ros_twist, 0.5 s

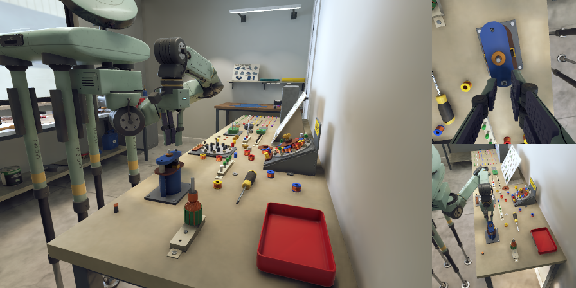R 489 -89 159, 0 0 -100, -99 13 0, 20. Base. Camera 872 -671 331, -38 89 -26, 92 39 1

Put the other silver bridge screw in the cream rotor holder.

twist: {linear: {x: 0.000, y: 0.000, z: -0.045}, angular: {x: -0.01, y: 0.01, z: 0.00}}
gripper: {position: 0.006}
cmd_vel: {linear: {x: 0.000, y: 0.000}, angular: {z: 0.000}}
